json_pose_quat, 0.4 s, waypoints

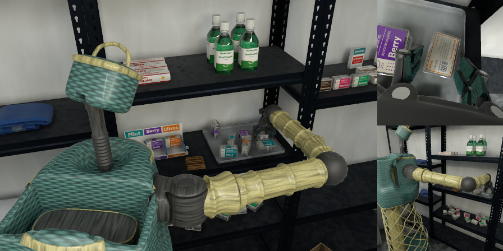R 892 -509 39, 56 10 -82, 19 -98 0, 73. Base. Camera -702 -350 1046, 85 12 -52, 13 -99 -3
{"arm": {"position": [0.892, -0.509, 0.039], "rotation": [0.027, -0.950, -0.089, -0.297], "gripper": 0.073}, "base": [0.000, 0.000, 0.000]}

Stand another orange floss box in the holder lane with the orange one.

{"arm": {"position": [0.893, -0.509, 0.039], "gripper": 0.053}}
